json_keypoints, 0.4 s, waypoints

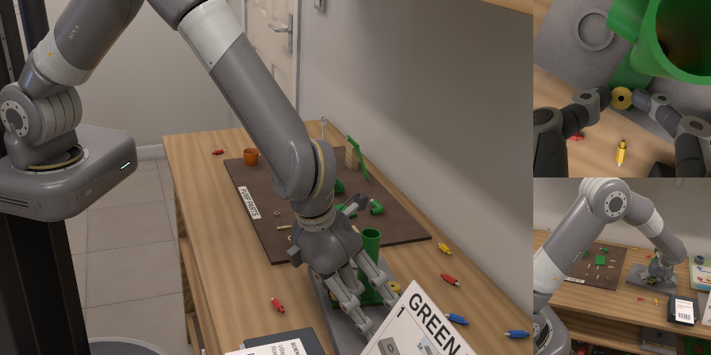R 658 -27 62, 16 30 -94, 83 -55 -4, 19, tips 0 -23 175, 30 116 163, 0 19 177, -30 118 163. Camera 818 -793 675, -31 83 -46, 94 35 0
{"arm": {"points": [639.8, -63.0, 175.3, 642.1, -15.8, 63.2, 674.8, -37.3, 61.7], "thumb": [0.0, -23.3, 175.2], "index": [30.3, 116.0, 163.3], "middle": [0.0, 19.1, 177.1], "ring": [-30.3, 117.7, 163.0]}}

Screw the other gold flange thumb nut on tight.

{"arm": {"points": [642.6, -64.1, 175.5, 641.1, -16.4, 63.6, 676.1, -35.9, 62.0], "thumb": [0.0, -21.4, 174.9], "index": [30.3, 123.8, 157.6], "middle": [0.0, 16.5, 176.2], "ring": [-30.3, 124.2, 157.2]}}
